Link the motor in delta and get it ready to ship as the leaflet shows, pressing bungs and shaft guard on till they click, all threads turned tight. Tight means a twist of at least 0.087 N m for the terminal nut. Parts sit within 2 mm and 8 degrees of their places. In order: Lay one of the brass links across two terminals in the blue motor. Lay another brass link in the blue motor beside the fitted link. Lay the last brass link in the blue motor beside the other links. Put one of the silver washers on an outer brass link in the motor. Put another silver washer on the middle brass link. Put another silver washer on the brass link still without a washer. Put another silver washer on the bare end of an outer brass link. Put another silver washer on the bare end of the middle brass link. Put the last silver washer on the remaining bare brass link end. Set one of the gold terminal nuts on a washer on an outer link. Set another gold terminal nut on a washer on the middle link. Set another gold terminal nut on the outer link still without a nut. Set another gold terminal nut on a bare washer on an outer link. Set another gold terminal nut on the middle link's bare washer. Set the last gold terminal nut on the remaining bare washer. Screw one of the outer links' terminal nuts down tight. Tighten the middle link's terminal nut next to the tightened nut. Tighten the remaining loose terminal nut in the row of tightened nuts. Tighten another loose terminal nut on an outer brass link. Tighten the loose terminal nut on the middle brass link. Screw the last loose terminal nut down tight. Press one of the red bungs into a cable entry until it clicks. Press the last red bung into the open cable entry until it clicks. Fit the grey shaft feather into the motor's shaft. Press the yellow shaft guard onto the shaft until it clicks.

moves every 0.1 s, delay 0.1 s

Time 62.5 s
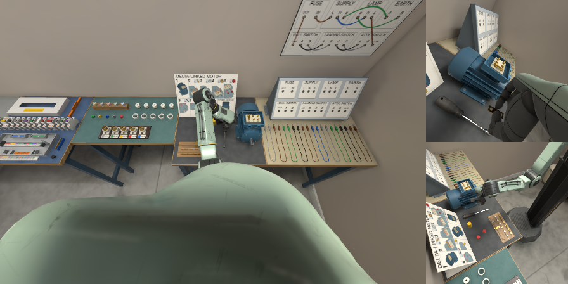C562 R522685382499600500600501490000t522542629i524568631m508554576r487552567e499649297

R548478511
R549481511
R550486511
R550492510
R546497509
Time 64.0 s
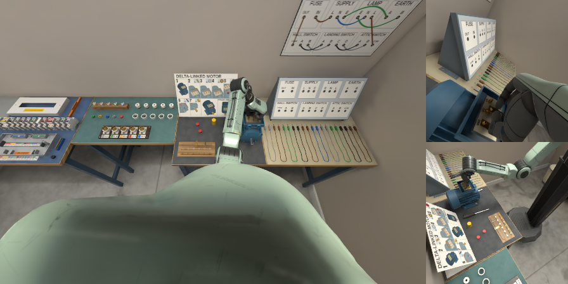C562 R563679391500600500600500490000t522542629i524568631m508554576r487552567e517642307

R501503501
hold
R500501500
hold
R499501500
hold
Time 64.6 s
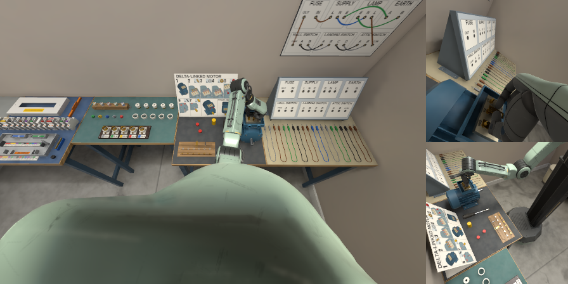C562 R563680391500600500599500489000t522542629i524568631m508554576r487552567e517642307

R500501499
hold
R501500500
hold
R500502500
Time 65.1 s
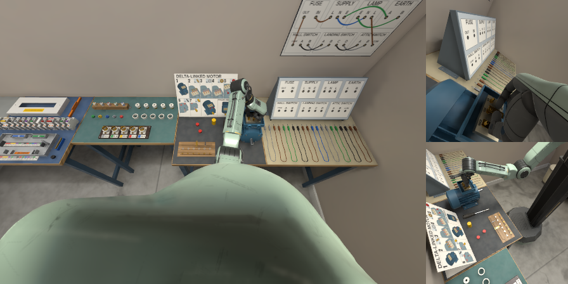C562 R563680391500600500599500489000t522542629i524568631m508554576r487552567e517642307

R500504500
R500504500
R500503500
hold
R500501500
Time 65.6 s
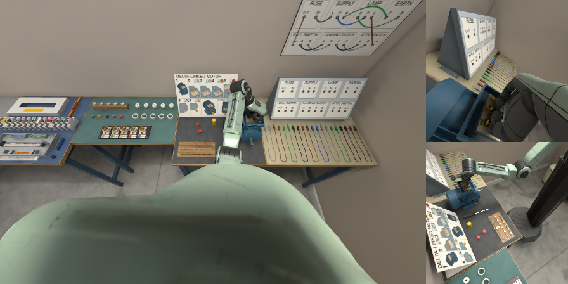C562 R563682391500600500599500489000t522542629i524568631m508554576r487552567e517642307

hold
hold
Rt500505498i501495498
Rt500502499i500498499
Rt500499500i500501500
hold
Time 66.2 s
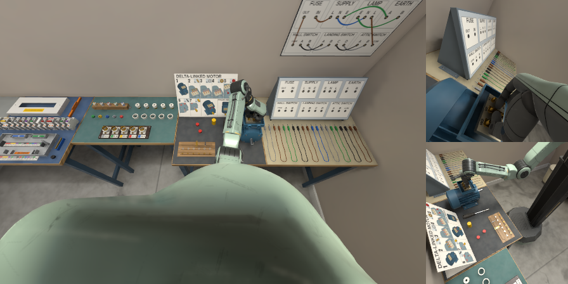C562 R563682391500600500599500489000t522541629i524568631m508554576r487552567e517642307

Rt500498500i500502500
Rt500497500i499505500m500499505r500498504
Rt500497500i499505500m500499507r500497507
Rm500500507r500497508
Rm500500507r500499507
